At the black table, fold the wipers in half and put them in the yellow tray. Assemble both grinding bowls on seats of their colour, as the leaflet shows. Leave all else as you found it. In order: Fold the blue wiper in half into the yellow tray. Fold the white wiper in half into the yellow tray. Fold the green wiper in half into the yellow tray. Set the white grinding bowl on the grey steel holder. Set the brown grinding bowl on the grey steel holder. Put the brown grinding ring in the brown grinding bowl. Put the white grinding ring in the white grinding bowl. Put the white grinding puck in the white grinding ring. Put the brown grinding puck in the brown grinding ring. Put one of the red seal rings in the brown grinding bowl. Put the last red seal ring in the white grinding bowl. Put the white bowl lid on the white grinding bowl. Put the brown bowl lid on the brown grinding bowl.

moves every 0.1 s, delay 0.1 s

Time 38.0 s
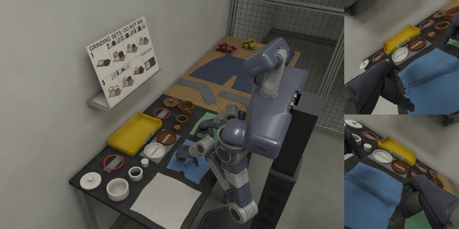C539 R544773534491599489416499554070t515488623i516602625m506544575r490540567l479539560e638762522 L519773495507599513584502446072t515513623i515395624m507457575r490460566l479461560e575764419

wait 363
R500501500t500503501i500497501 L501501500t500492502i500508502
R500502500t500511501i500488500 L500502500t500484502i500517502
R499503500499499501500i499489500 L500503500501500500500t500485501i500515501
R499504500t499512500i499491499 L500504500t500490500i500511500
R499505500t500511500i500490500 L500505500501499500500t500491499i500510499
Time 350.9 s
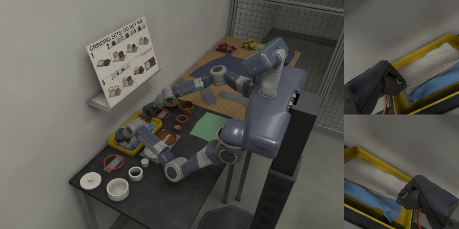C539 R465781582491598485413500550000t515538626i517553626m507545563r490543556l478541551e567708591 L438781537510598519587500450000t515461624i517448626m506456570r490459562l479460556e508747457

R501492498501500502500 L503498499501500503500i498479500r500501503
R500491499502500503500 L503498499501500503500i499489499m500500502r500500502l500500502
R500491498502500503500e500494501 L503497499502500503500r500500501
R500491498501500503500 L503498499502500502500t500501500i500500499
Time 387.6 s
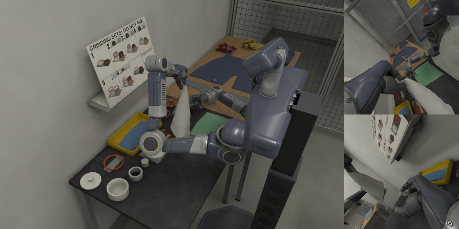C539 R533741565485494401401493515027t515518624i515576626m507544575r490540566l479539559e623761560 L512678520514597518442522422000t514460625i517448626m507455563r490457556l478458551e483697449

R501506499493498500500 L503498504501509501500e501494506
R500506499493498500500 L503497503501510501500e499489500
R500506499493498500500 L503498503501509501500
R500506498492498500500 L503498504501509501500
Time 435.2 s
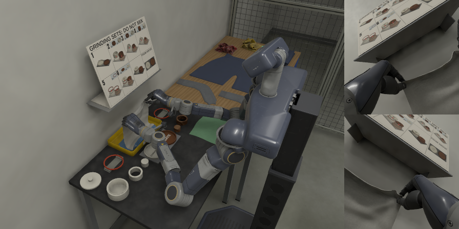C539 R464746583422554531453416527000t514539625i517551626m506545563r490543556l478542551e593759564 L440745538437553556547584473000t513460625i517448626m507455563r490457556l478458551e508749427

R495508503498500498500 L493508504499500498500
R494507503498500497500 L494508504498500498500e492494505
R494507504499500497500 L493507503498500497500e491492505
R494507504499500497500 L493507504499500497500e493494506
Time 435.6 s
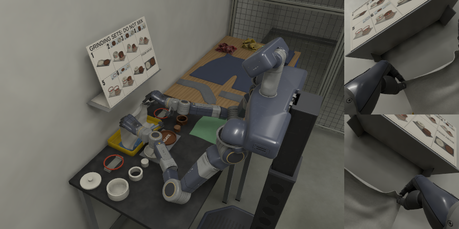C539 R461749585424558529450419529000t514539625i517551626m506545563r490543556l478542551e591757566 L437749540439557555550582471000t513460625i517448626m507455563r490457556l478458551e506748429

R494507504498500498500 L494507504499500497500
R494507504498500498500 L493507504498500497500
R494507504499500497500 L493507504498500498500
R494506504499500497500 L493507504498500497500
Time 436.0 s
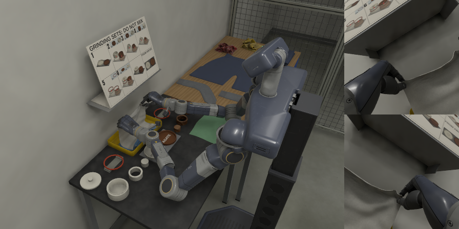C539 R458753587426561528447421531000t514539625i517551626m506545563r490543556l478542551e588755568 L433753542442561554554578470000t513460625i517448626m507455563r490457556l478458551e503745431

R494507503498500497500 L493507504498500497500
R494507503498500497500 L493507504498500497500
R494507504498500497500 L493507504498500497500
R494507504498500497500 L493506504498500497500
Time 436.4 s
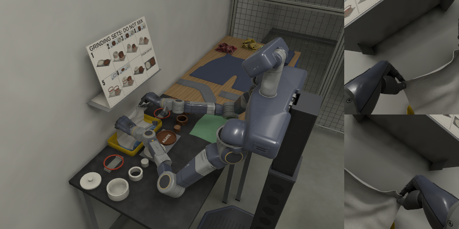C539 R455757589429565526443425533000t514539625i517551626m506545563r490543556l478542551e585752570 L430757544444565552557575467000t513460625i517448626m507455563r490457556l478458551e501743434

R493507503498500496500 L493506504498500497500
R494506504498500496500 L493506504499500497500
R495505504498500497500 L493506504499500497500
R496505503499500498500 L494505503498500497500
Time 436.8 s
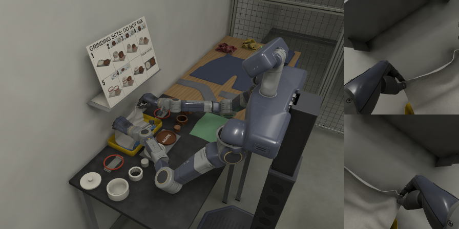C539 R452760591433570524439429535000t514539625i517551626m506545563r490543556l478542551e581749572 L426760546448569550561571465000t513460625i517448626m507455563r490457556l478458551e498740437

R497503502499500498500 L496503502
R498502501 L498501501499500499500
R499500500 L500500500
hold
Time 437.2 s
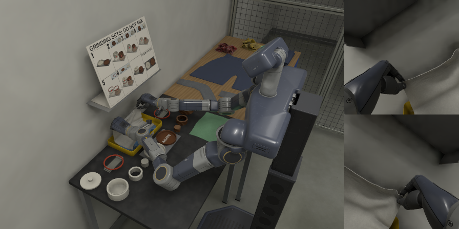C539 R450763592435572523437432536000t514539625i517551626m506545563r490543556l478542551e579747573 L424762547450572549563569464000t513460625i517448626m507455563r490457556l478458551e497738440

hold
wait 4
R502500499 L502500499
R503501498 L503501498
R504501498 L504501497
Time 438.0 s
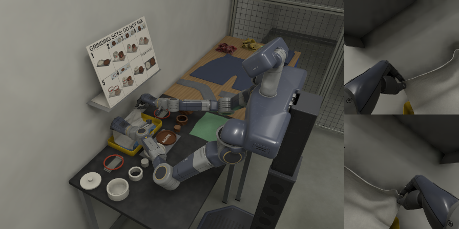C539 R450763592435572523437432536000t514539625i517551626m506545563r490543556l478542551e579747573 L424763547450572549563568464000t513460625i517448626m507455563r490457556l478458551e497738440

R505501498 L504502497e501502499
R505502497 L505502496501500501500e502502498
R504502497501500501500 L505502496e503503498
R504502497 L505502496
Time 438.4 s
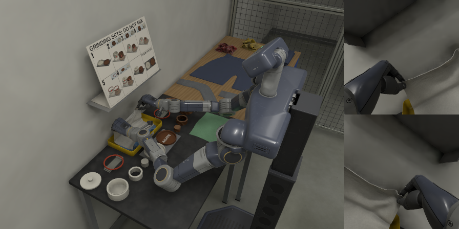C539 R451764591435572523437432537000t514539625i517551626m506545563r490543556l478542551e580749572 L425764546450571549563569464000t513460625i517448626m507455563r490457556l478458551e497739438

R505502497e502501501 L505503497
R505502498 L504502497
R504502498 L504502497
R504502497 L505502496
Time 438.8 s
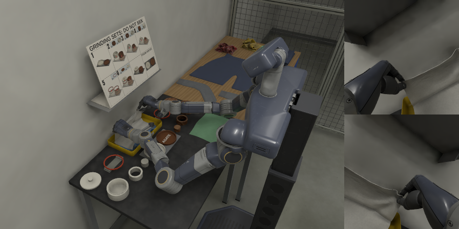C539 R453765590434572524437431536000t514539625i517551626m506545563r490543556l478542551e582750571 L427765544450571549563569464000t513460625i517448626m507455563r490457556l478458551e499741437

R505502497 L505502496
R505502497 L505502497
R505502497 L505503497
R505502497 L505503497
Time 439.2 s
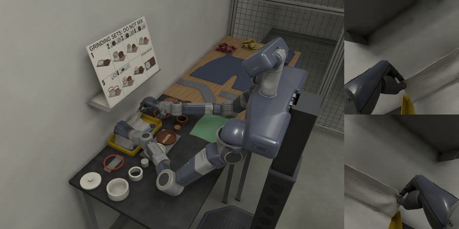C539 R454766589434572524437431536000t514539625i517551626m506545563r490543556l478542551e583751570 L429766543449571549563569464000t513460625i517448626m507455563r490457556l478458551e500742435

R505502497 L505502497
R504502497 L505502497
R504502498 L505502497
R505502498 L505502497
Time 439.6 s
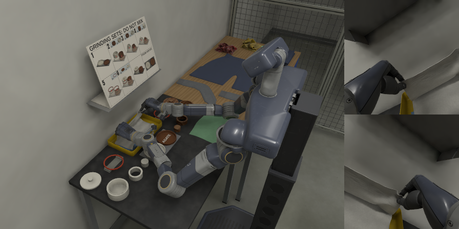C539 R456768588434572524437431536000t514539625i517551626m506545563r490543556l478542551e585753569 L430768542449571549563569464000t513460625i517448626m507455563r490457556l478458551e502744434

R505503497 L505502497
R504503497500500499500 L505502497
R504502498 L505502497499500499500
R505501498 L504502498
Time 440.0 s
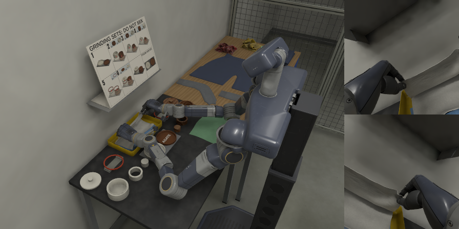C539 R458769587435572524437431536000t514539625i517551626m506545563r490543556l478542551e586754568 L432769541449571549563569464000t513460625i517448626m507455563r490457556l478458551e503746433

R505502498499500499500 L504502498
R505503498 L506503497500500499500
R504502498 L506502497
R504502497500500499500 L505502497499500499500
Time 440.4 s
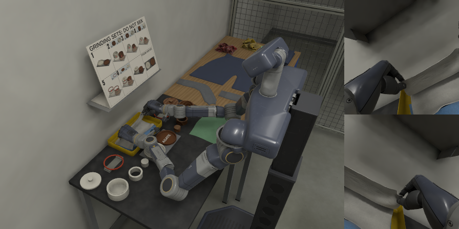C539 R459770586436573523436432537000t514539625i517551626m506545563r490543556l478542551e588755568 L434771540451572549564568464000t513460625i517448626m507455563r490457556l478458551e504746432

R505501497 L504502497
R505502498499500499500 L504502497
R504503498 L505502497500500499500
R504502497 L505502498
